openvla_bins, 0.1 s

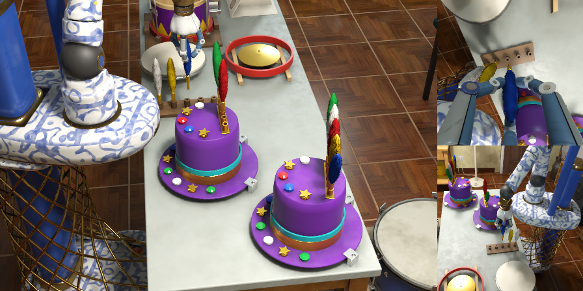R -97 -278 1982, 2 76 65, 79 38 -47, 21, tips 0 -18 146, 16 9 146, -16 9 146. Base. Camera 1260, -2 -77 -64

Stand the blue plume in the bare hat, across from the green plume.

137 124 111 131 119 121 11 128 128 128 128 128 128 128 128 128 128 128 128
